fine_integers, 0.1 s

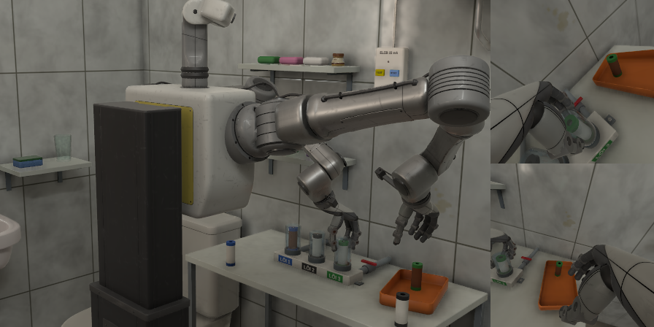R 454 -343 997, 7 38 -92, 99 -11 3, 58, tips 13 14 134, 25 88 135, 6 88 135, -11 88 132. L 554 -82 883, 0 1 -100, -97 23 0, 44, tips 14 -21 134, 25 -81 135, 6 -81 135, -11 -75 131. Base. Camera -858 -1099 1458, 69 70 -19, 71 -70 1
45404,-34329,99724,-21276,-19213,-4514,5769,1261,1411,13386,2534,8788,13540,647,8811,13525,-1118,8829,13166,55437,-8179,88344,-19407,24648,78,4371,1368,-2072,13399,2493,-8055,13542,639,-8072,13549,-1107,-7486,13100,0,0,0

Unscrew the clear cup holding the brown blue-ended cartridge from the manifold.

45429,-34356,99715,-21281,-19212,-4510,5796,1266,1437,13380,2530,8824,13537,629,8816,13524,-1115,8846,13168,55532,-8180,88297,-12851,28709,2,2860,1472,-4091,12983,2383,-6861,13266,652,-7382,13344,-1109,-7480,13103,-4,-3,2
